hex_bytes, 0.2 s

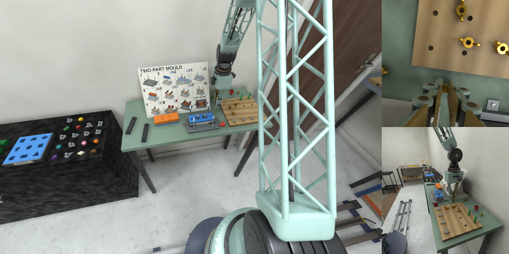R 173 685 772, 0 100 0, 20 0 -98, 10. Camera 726, 0 76 64, 100 0 0

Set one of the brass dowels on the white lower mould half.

7E280D68F800800800FFF
